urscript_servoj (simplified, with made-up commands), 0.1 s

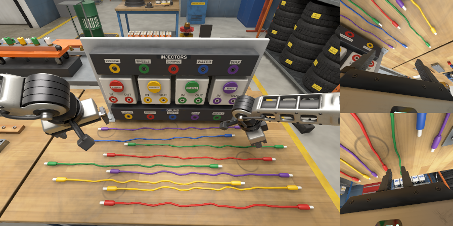R joints 80 42 -113 91 -118 87 -32, 446 -332 63, 0 -53 -85, 100 0 0, 25. L joints 102 59 -114 131 -120 81 -76, 405 252 200, 39 20 -90, -46 89 0, 110. Torso joints 480. Base. Head 0 46. Camera 121 0 554, 70 0 -72, 0 -100 0
right: servoj([1.3964, 0.7316, -1.9784, 1.5797, -2.0522, 1.5153, -0.5600])
right: rq_move(197)
left: servoj([1.7840, 1.0300, -1.9973, 2.2905, -2.1026, 1.4086, -1.3270])
left: rq_move(0)
set_torso([0.480])
set_base([0.000, 0.000, 0.0000])
set_head([0.0000, 0.8016])

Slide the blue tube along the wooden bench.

right: servoj([1.3867, 0.5959, -1.9482, 1.4525, -2.0174, 1.5356, -0.5866])
set_base([0.000, 0.000, 0.0003])
